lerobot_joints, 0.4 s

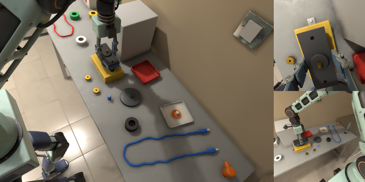R joints 12 40 48 99 -36 56 -37, 496 196 109, 1 0 -100, 100 -5 1, 55. Torso joints 376. Base. Camera 219 -313 675, 41 40 -82, 82 -56 14
{"j1.pos": 11.6, "j2.pos": 40.4, "j3.pos": 48.0, "j4.pos": 99.4, "j5.pos": -35.7, "j6.pos": 56.2, "j7.pos": -37.2, "grip.pos": 40, "t1.pos": 375.7, "forward.pos": 0.0, "left.pos": 0.0, "turn_left.pos": 0.0}

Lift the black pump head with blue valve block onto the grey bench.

{"j1.pos": 9.4, "j2.pos": 35.0, "j3.pos": 51.1, "j4.pos": 99.3, "j5.pos": -31.1, "j6.pos": 60.7, "j7.pos": -34.9, "grip.pos": 32, "t1.pos": 375.8, "forward.pos": 0.0, "left.pos": -0.2, "turn_left.pos": 0.0}
